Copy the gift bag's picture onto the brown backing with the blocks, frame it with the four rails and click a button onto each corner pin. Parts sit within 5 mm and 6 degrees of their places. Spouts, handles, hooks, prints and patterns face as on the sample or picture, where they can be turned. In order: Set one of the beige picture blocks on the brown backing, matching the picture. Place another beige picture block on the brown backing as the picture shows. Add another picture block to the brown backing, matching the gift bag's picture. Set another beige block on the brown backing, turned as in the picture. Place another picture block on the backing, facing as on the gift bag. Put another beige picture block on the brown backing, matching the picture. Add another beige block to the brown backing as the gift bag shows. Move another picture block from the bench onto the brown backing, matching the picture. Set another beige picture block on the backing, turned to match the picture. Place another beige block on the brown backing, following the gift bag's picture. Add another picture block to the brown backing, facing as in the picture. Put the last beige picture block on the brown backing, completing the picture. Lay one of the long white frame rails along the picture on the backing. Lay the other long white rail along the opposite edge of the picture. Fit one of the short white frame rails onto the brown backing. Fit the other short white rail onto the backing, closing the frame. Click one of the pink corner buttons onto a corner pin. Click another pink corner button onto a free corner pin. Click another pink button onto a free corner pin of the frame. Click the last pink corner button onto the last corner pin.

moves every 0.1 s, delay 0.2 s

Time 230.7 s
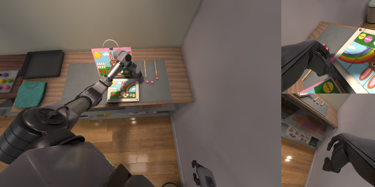C569 R581683201500600501515499599013t516527609i523566609m505544574r489540566l473538559e554605105 L488685361493600503403492523035t515477624i523429625m505425627r489460566l473463559e433638296 E541569

hold
hold
L507493501500498500500
L516487502500495499500
L532489505500490498500
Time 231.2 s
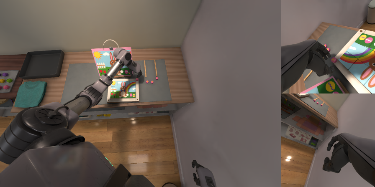C569 R581683201500600500515499599013t516527609i523566609m505544574r489540566l473538559e554605105 L488684361493600502403492523033t515477624i523429625m505429625r489460566l473463559e433637297 E541569

L546496507500485498500
L557501508500481498500
L562504509500480497500
L560508509500480497500
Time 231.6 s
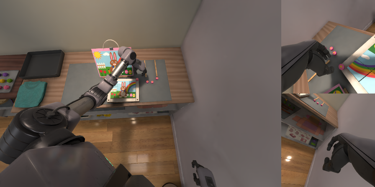C569 R581683201500600500515500599013t516527609i523566609m505544574r489540566l473538559e554605105 L497680363494600501401494513033t515477624i523429625m505429625r489460566l473463559e443638297 E541569

L557512509500481497500
L548514507501484498500
L538514506501488498500
L520509503501493499500
